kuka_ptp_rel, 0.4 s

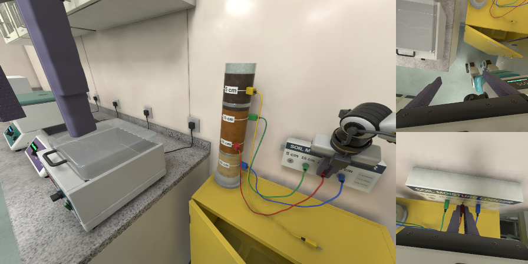R joints 112 30 -115 75 -94 67 -117, 673 -242 154, 47 -14 -87, -28 -96 0, 12. L joints 3 137 46 98 -29 114 -138, 256 270 430, 0 0 -100, 0 -100 0, 128. Torso joints 368. Base. Camera 156 30 490, 86 30 -42, 33 -94 0

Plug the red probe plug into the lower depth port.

R: PTP_REL {A1 -1.39, A2 -1.58, A3 -0.08, A4 -3.90, A5 -0.87, A6 -1.34, A7 -1.71}
R: GRIP(0.0)
L: PTP_REL {A1 -0.44, A2 0.23, A3 -0.03, A4 -0.27, A5 -0.12, A6 -0.14, A7 -0.20}
SET_base({forward -0.4, left 0.1, turn_left -0.02})
